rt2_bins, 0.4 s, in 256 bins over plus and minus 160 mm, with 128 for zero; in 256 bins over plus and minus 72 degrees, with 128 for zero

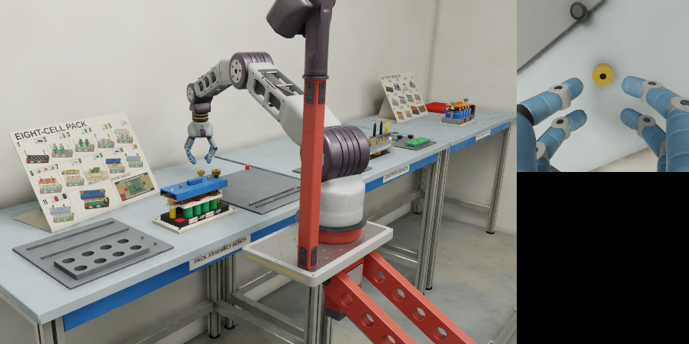R 1005 -235 929, 7 -5 -100, 55 84 0, 36, tips 18 -26 146, 18 26 147, -18 26 146, -18 -25 146. Base. Camera -374 989 1430, 64 -72 -29, -74 -67 1

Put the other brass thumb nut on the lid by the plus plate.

0 132 125 122 127 128 131 181 128 128 128 128 128 128 128 128 128 128 128 128 128 128 128
